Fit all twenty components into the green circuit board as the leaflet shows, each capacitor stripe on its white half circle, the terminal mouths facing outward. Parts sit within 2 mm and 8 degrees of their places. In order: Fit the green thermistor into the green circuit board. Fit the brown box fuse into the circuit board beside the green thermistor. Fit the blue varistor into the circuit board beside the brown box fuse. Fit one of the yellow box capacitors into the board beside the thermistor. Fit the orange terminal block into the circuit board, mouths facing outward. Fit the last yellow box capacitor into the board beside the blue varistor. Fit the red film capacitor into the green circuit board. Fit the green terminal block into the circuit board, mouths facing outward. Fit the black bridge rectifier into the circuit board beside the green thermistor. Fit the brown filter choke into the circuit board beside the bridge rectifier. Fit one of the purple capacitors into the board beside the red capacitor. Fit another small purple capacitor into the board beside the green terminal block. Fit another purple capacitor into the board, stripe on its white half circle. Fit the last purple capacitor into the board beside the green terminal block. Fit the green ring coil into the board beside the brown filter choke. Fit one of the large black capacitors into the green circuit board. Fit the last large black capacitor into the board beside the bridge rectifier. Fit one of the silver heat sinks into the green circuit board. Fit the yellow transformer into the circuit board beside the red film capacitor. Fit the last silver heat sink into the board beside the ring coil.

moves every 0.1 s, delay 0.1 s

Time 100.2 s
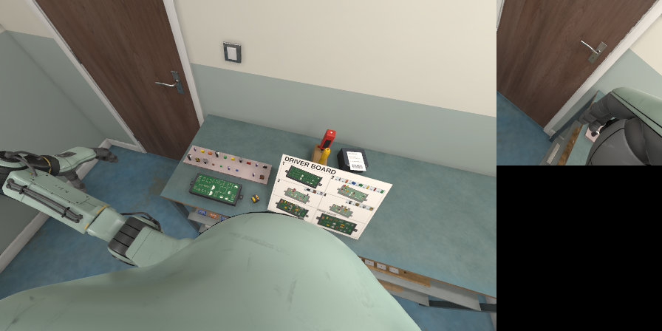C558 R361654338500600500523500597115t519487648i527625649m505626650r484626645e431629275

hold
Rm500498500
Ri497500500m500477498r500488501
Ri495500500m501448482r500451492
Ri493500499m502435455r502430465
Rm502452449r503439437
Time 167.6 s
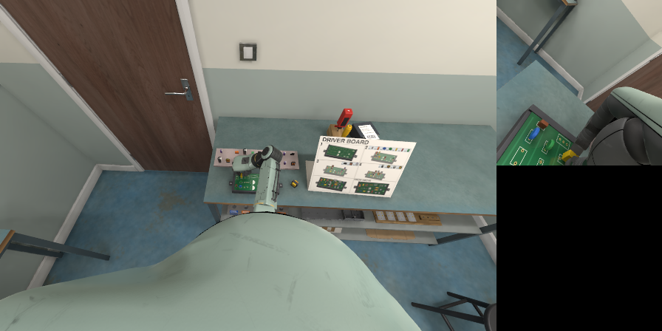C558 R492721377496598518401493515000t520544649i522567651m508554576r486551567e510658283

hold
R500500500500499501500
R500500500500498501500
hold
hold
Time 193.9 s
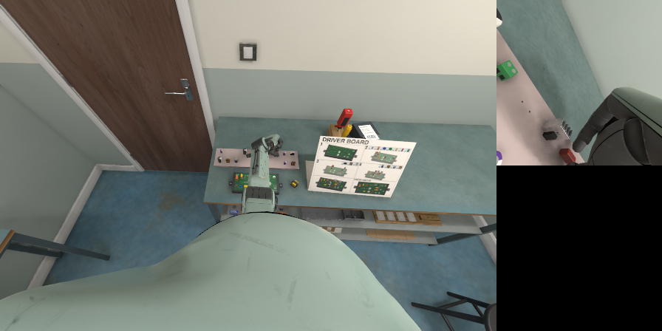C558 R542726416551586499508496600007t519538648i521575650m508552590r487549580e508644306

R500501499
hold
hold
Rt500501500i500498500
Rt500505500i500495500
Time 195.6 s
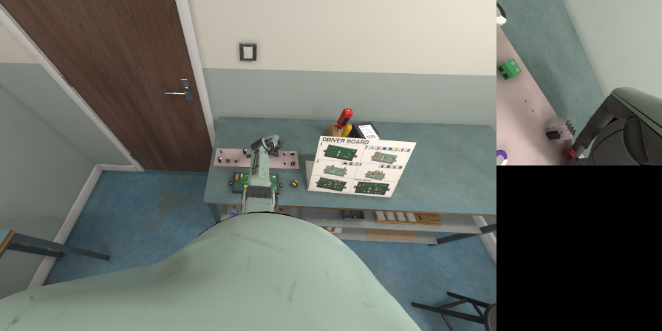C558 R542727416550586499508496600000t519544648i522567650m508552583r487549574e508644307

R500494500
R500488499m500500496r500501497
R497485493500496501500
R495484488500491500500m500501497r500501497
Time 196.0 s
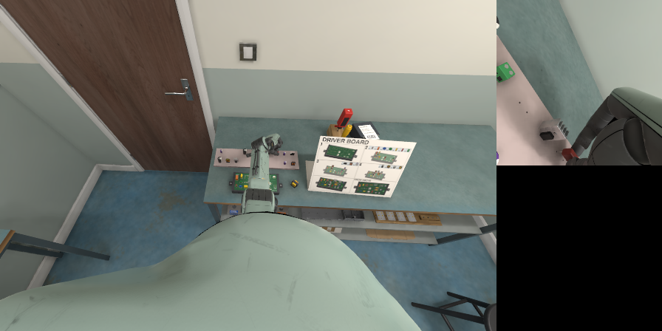C558 R542723416550586500507496600000t519544648i522567650m508552579r487549571e508645305

R492487482500487500500
R489490477500483500500m500501498r499501498
R488494473500480500500
R488498472500479500500
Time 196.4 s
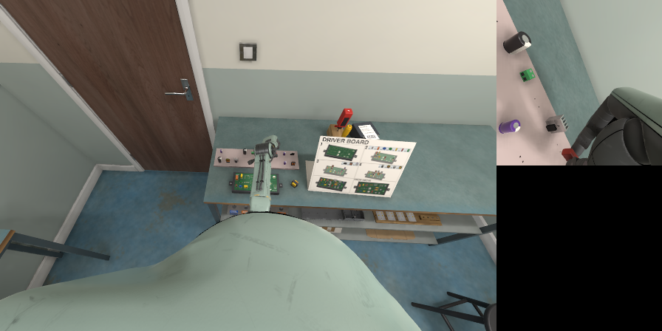C558 R537718408549586511485496599000t519544648i522567650m508553576r486551568e508655290

R488500472500479500500
R488501472500479500500
R488501471499479500500
R487501470499478500500
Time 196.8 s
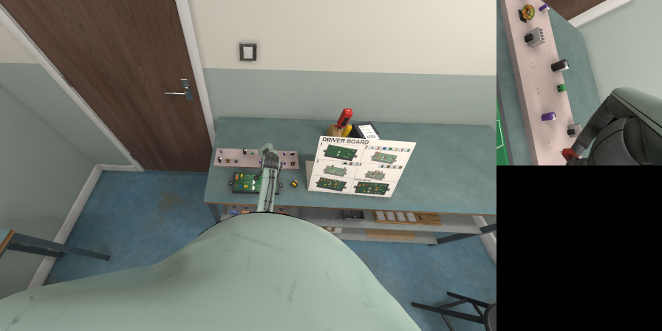C558 R531718395543586526454496589000t519544648i522567650m508553576r486551568e509662273

R487501470500476500500
R487501469500476501500
R486501468499475501500
R486501468499475500500
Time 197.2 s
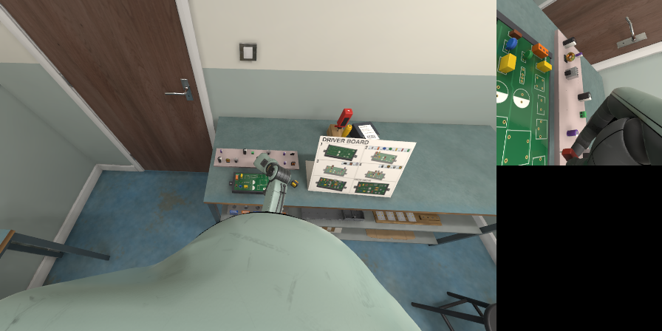C558 R525718382532586540425496566000t519544648i522567650m508553576r486551568e508664261

R486501468500475500500
R487501469500475501500
R488502471499477501500
R489502475499480500500
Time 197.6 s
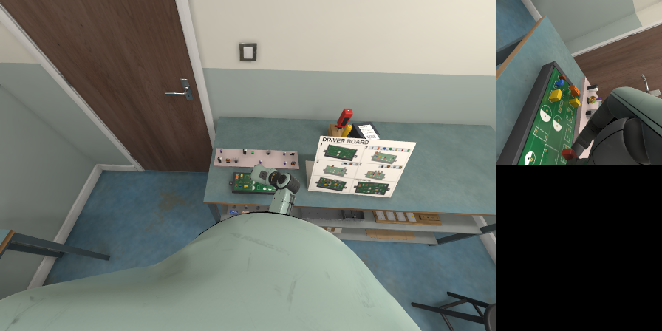C558 R518717369514585550406496533000t519544648i522567650m508553576r486551568e508665255

R491504481499484500500
R494506487499489500500
R498507493498494500500
R500506497
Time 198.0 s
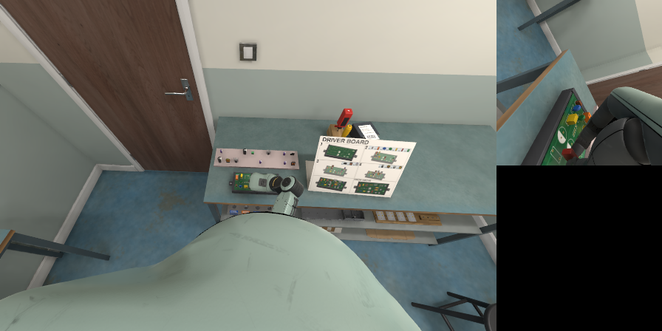C558 R514719361505585552401497514000t519544648i522567650m508553576r486551568e508665253

R500503499
hold
hold
R500501501500499501500t502509497m500501500r500501499
hold
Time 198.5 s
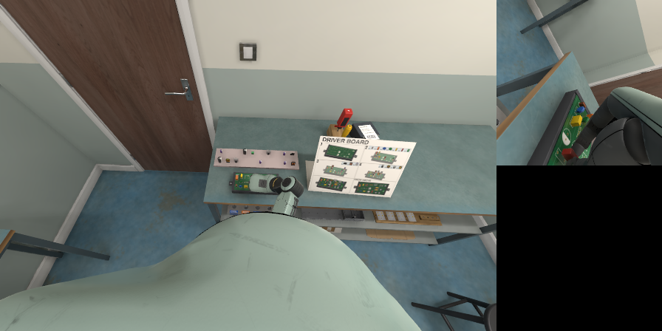C558 R514720361503586551401497512000t519544648i522567650m508553576r486551568e508665254

R500501501
hold
R500501500
hold
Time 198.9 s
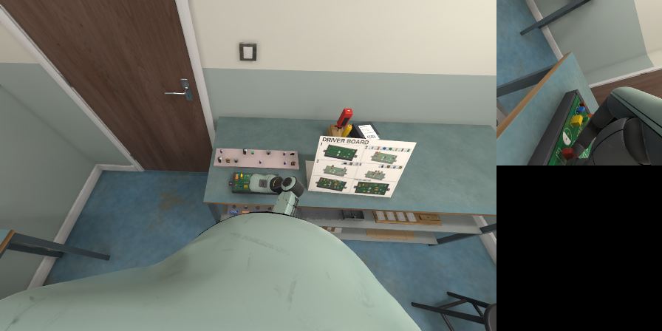C558 R513721361502586551401496511000t520544648i522567650m508554576r486552567e508665254

R500502500
R500503500
hold
hold
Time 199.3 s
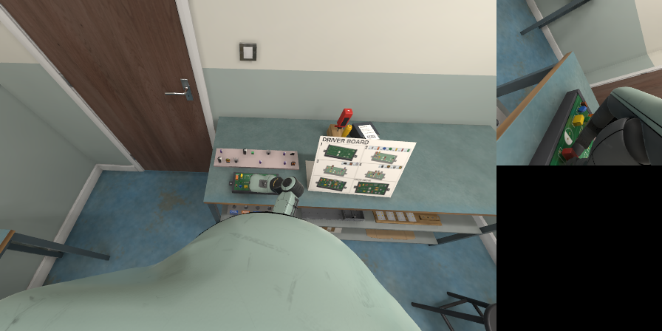C558 R513722361502586551401496511000t520544648i522567650m508554576r486552567e508665255

hold
R500502500
R500503500
hold
hold
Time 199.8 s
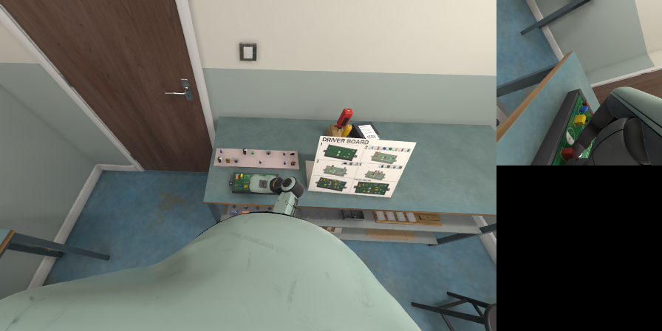C558 R513723361502586551401496511000t520544648i522567650m508554576r486552567e508665255

Rt501504499i501496499
Rt500499500i500499500
Ri500501500
hold
Rt500499500i500501500
Ri500501500
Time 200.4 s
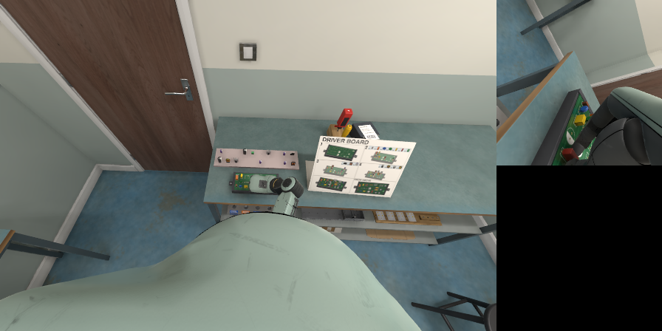C558 R513723361502586551401496511000t519542648i522569650m508554576r486552567e508665255

Rt500498500i499503500
hold
Rm500500501r500500501
Ri500502500m500500502r500499503
R500500500i500501500m500500502
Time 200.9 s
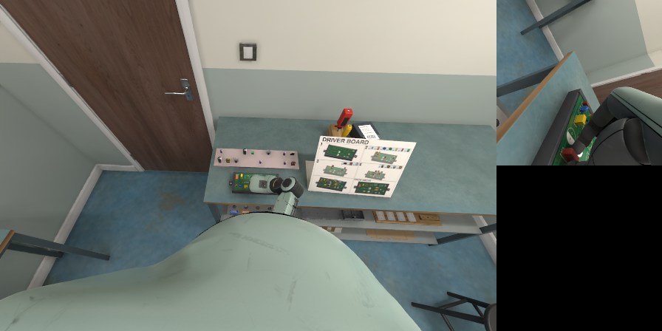C558 R513723361502586551401496511003t519540648i521571650m508554576r486552567e508665255

Rm500499503r500499503
R500496501m500499505r500498505
R500489501500501500500m500498504
R499486506499505500500m500498505r501499505
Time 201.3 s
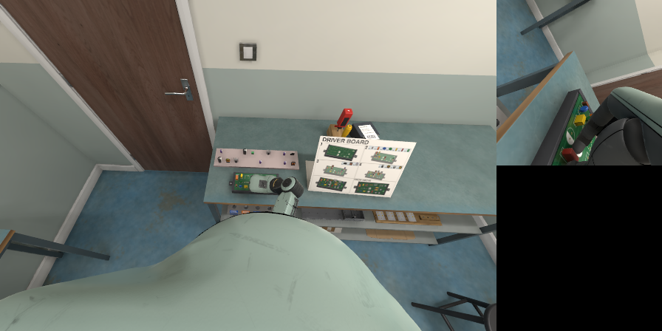C558 R513722361502586551401496511004t519540648i521572650m508553580r486550571e508665255

R497488514499511500500m500498505r501499504
R496492523498517500500r500499504
R495496528498521501500r500500503
R495498530498523501500m499501502r500500502
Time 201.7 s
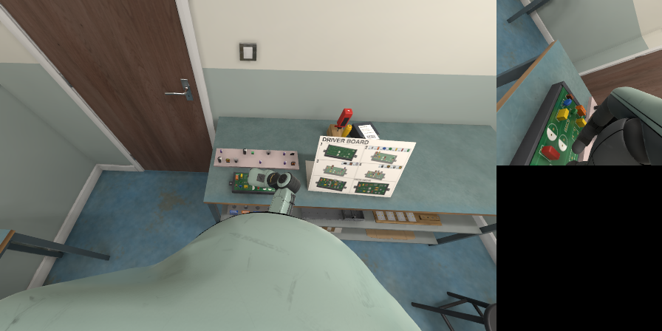C558 R513717365508587549403496523002t519540648i521572650m508551585r487549577e508665255

R495499530498524501500
R495499531498524501500m500501502r500500501
R495499532498523501500m500501502
R496500531498523501500
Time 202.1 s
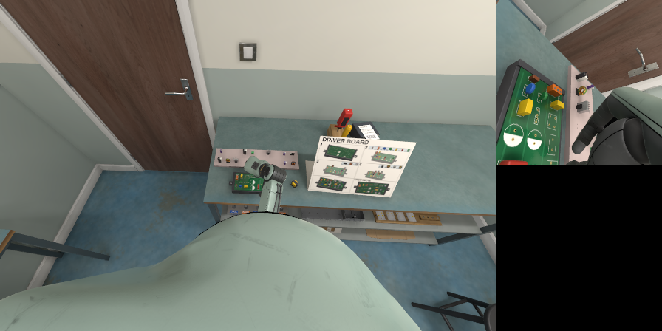C558 R512717378523589539417497556003t519540648i521572650m508552588r487548579e507664260

R496499531499523501500
R496499531499523501500
R496499530499522501500
R496499530499522502500
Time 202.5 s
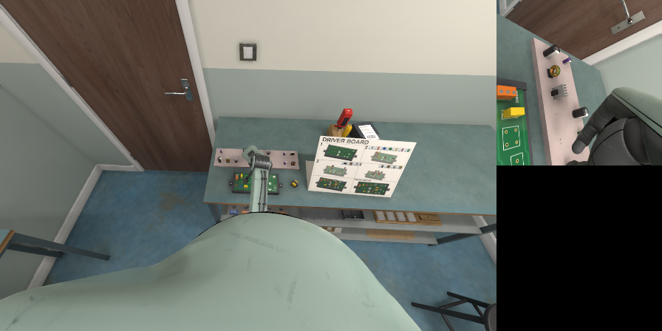C558 R510717393534591523446499584003t519540648i521572650m508552589r487549580e505662271

R496499531499523502500
R497499532499524502500
R497500531500523502500
R497500528500520502500
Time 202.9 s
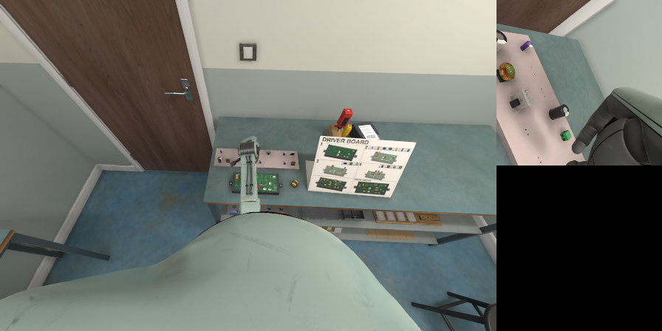C558 R509717406536593509478499598003t519540648i521572650m508552589r487549580e502656287

R498500523500517501500
R499501517500513501500
R499504511500509501500
R500505506500505500500
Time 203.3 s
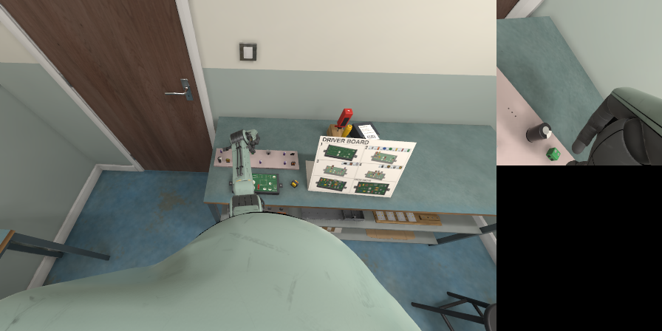C558 R508717416534594499505500600003t519540648i521572650m508552589r487549580e498647302

hold
hold
hold
hold
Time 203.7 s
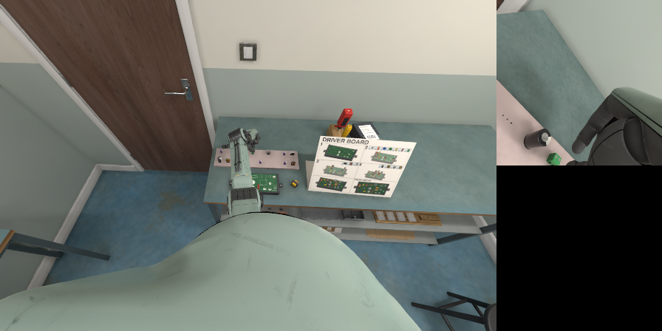C558 R507718418534594497509500600003t519540648i521572650m508552589r487549580e498645305

R500503500t500497501i499503500
R499506501t500496501i499504500
R499507501t500496500
R500508500
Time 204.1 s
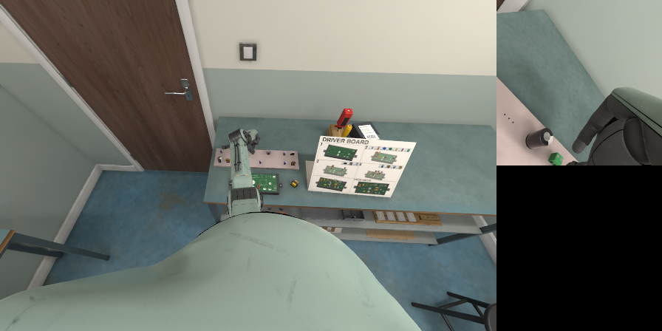C558 R507720418534594497509500600006t519538649i521574650m508553589r487549580e497645306

R500510499i500501500
R500512499
R500512500
R500509500
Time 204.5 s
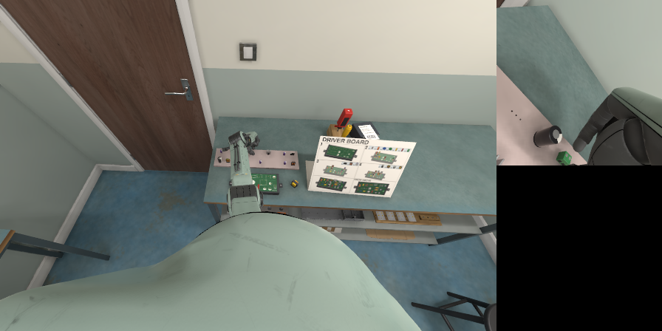C558 R507724418534594497509500600009t519536648i521576650m508553589r487549580e497643307

R500504500
hold
hold
hold
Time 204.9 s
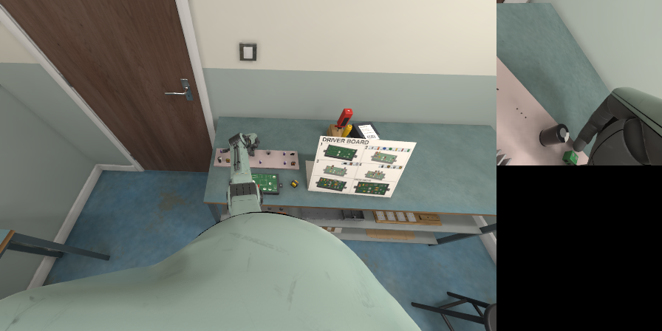C558 R507727418534594497509500600009t519536648i521576650m508553589r487549580e497643308

Rt500501500i500498500
Rt500505500i500495500
hold
Ri501494500
Rt501504500i501494500
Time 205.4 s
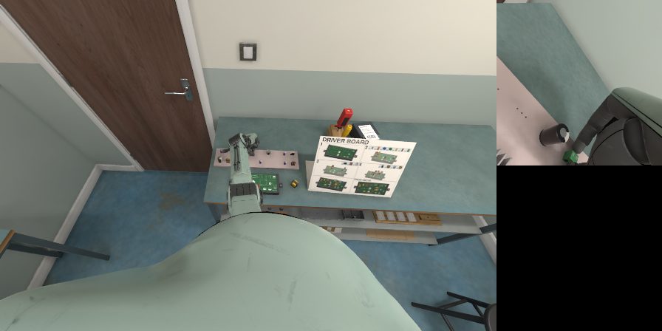C558 R507727418534594497509500600004t519539648i521572650m508553589r487549580e497643308

Rt500504500
Rt500501500i500498499
Rt501505498i501494497m500500498r500500498
Rt501508497i501491496m500500496r500500496
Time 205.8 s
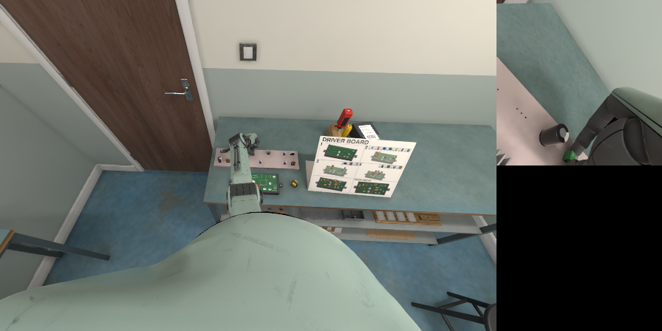C558 R507726418534594497509500600001t519541649i522569651m508553589r487549580e497643308

hold
Rt501508498i501492498m500500496r500500496
Rt501508498m500500496r500500497
Rm500500496r500500497
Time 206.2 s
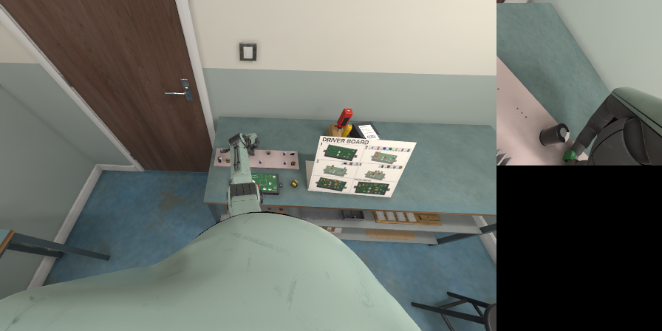C558 R507727418534594497509500600000t519541648i522568650m508553585r487549575e497643308

Rm500500496r500501497
hold
R500499500m500500496r500501497
R500494500
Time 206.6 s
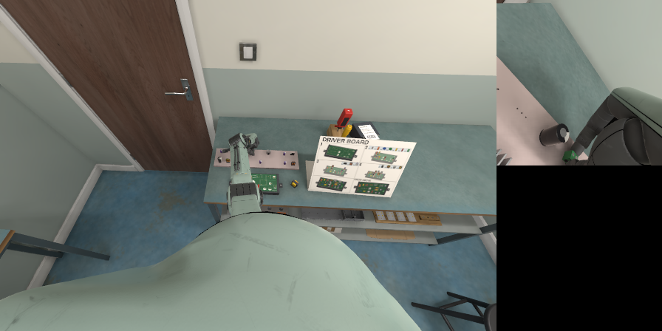C558 R507727418534594497509500600000t519542648i522568650m508553581r487549572e497643308

R501488499500499500500m500500497r500501497
R504484494500495500500m500501497
R506483488500491500500
R509486481500487500500r500501499
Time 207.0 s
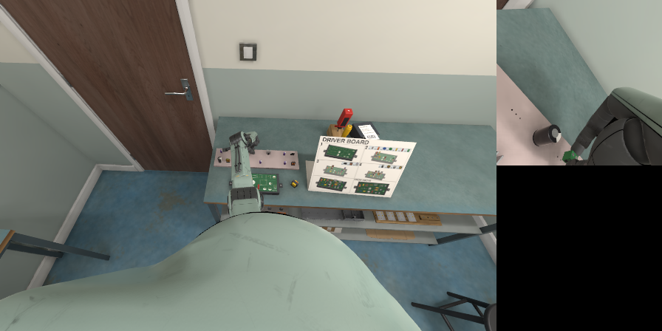C558 R507723418534594498507500600000t519542648i522568650m508553577r487550569e498646304

R512490476500482500500
R514495472500479500500
R514498472500479501500
R514500472500479501500
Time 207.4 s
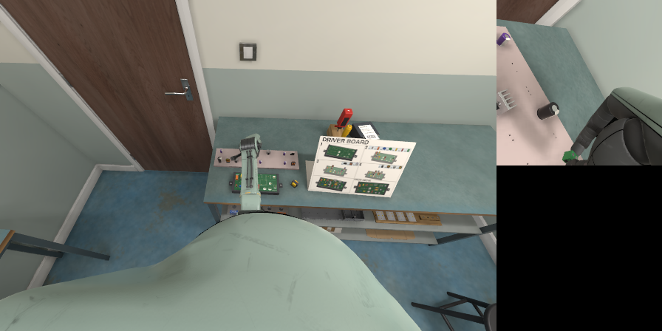C558 R512717407534594508480499598000t519542648i522568650m508554576r487551568e504656289

R515501473500479500500
R515501473500479500500
R515501472500478500500
R515501471500477501500
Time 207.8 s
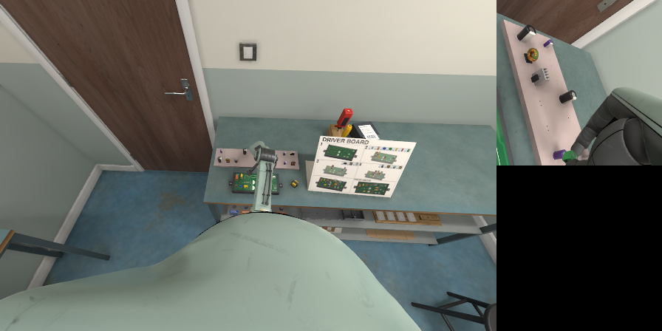C558 R518717396529594519450499586000t519542648i522568650m508554576r487551568e508661276

R516501470499476501500
R518501469499476500500
R518501468499475500500
R518500469499474501500
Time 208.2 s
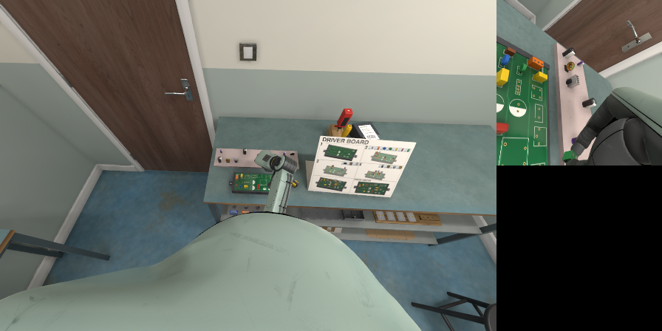C558 R524717384522594527425498566000t519542648i522568650m508554576r487551568e512662270

R517500470499475501500
R516501471499477501500
R514503475499480500500
R512504481499484500500
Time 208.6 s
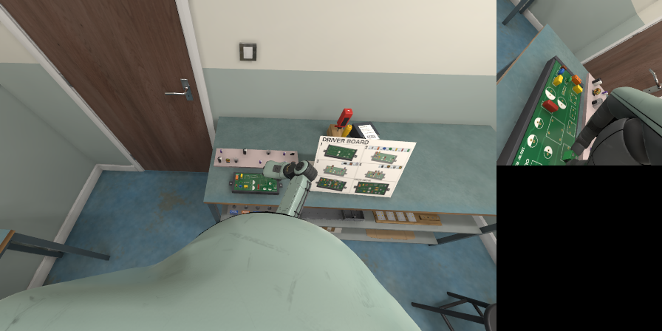C558 R531717371510593534406498533000t519542648i522568650m508554576r487551568e517662269

R508505487498489500500
R505507493498494500500
R502507497
hold
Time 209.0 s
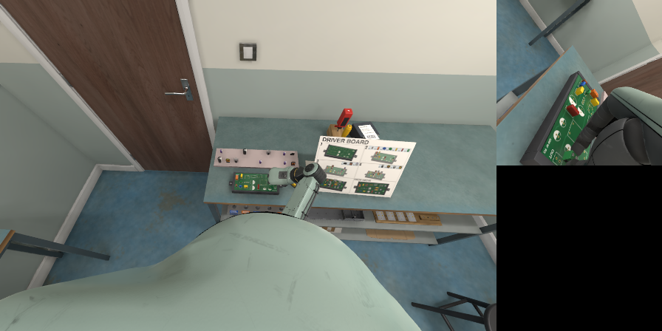C558 R535719363502594535401498512000t519542648i522568650m508554576r487551568e520661271

hold
hold
R500502500
R500503500500500501500
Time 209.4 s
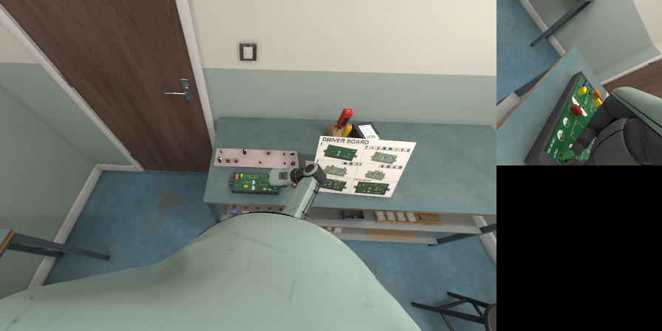C558 R535720363502594535401498512000t519542648i522568650m508554576r487551568e520661271

R500504500
R500503500
hold
hold
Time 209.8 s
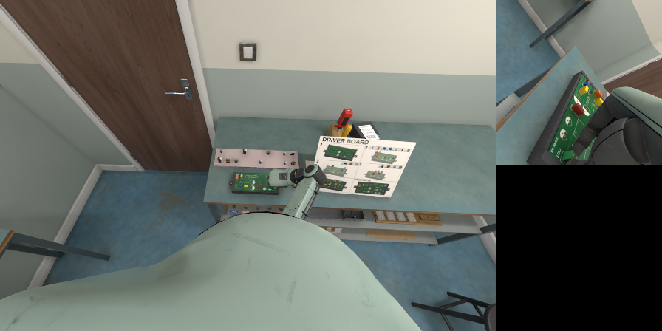C558 R535722363501594535401497512000t519542648i522568650m508554576r487551568e521661271

R500501500
R500502500
hold
hold
hold
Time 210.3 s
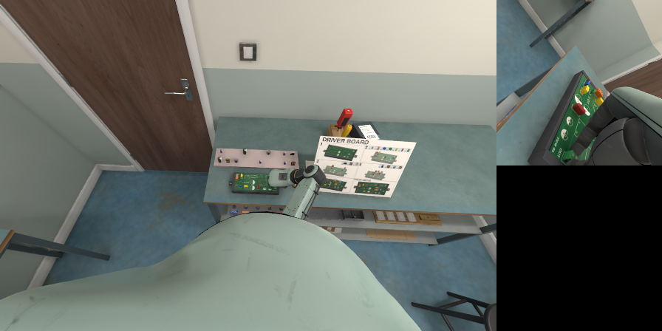C558 R535722363501594535401497512000t519542648i522568650m508554576r487551568e521661271

Rt501504499i501496499
Rt500501500i500499500
Rt500499500i500501500
Rt500499500
Rt500499500i500501500
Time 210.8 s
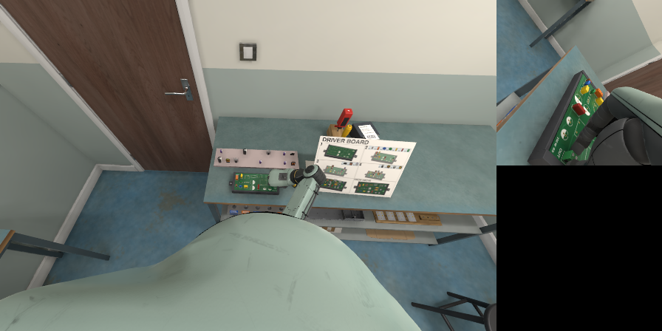C558 R535722363501594535401497512002t519541649i522569651m508554576r487551568e521661271

Rt500499500i500501500
Rt500497500i499503500
hold
hold
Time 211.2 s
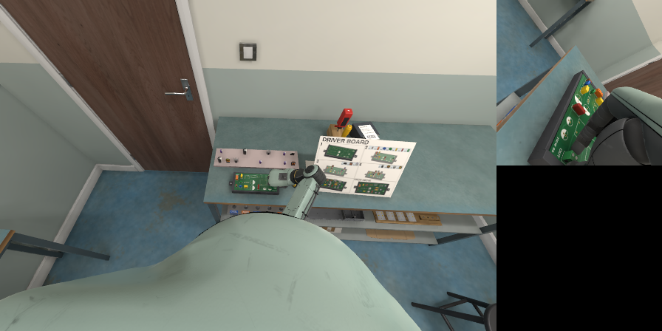C558 R535722363501594535401497512004t519539648i521570651m508554576r487551568e521661271

hold
Rt501501500i500502500m500499506r500498505
Rm500499505r500497508
R501496501m500499509r500497508
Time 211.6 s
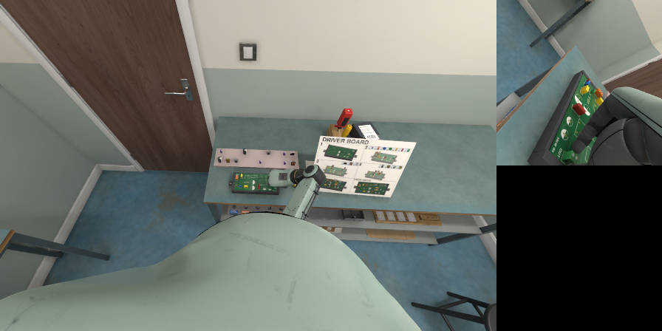C558 R535722363501594535401497512007t519537648i521573651m508554577r487551568e521661271

R501489502500501500500t500501500r500499506
R504486507500506500500m500500506r500500504
R508489515500514500500m500499504
R512493523501520501500m500500503r500500502
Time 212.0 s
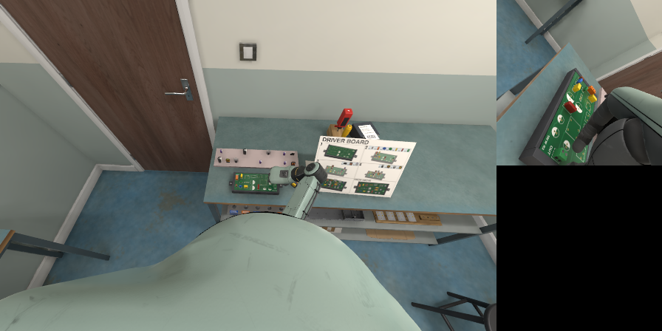C558 R536718364503594534401497516006t520538649i521574651m508552585r487548578e521661271

R515497529501524501500m500500503
R516499531500526500500
R516500531501526500500
R516500531502527500500
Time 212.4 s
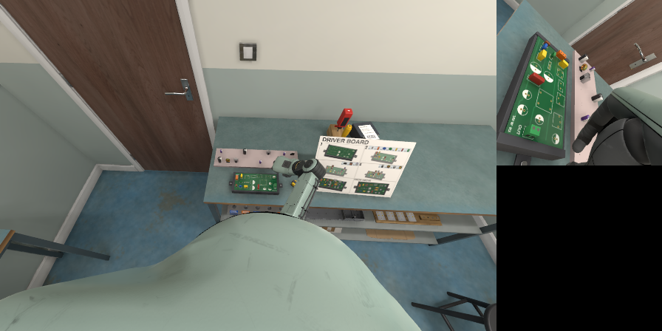C558 R543716376513594531413496549006t519538649i521574651m508552589r487548579e521660273

R516500531501527500500
R517499532501527500500
R517500532501527500500
R517500531501526499500
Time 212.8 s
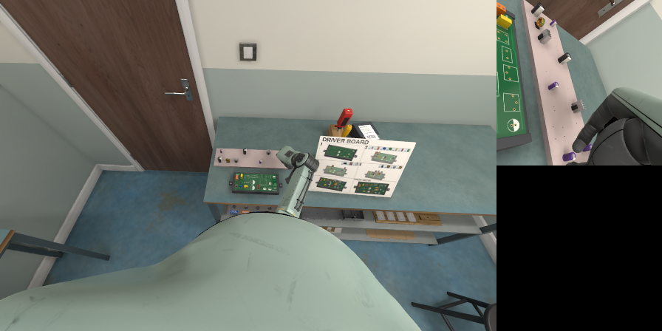C558 R552717391525594522444495583006t519538649i521574651m508552590r487548579e521658278

R516499531502526499500
R515499530502525499500
R515500528502523499500
R514500527501522499500
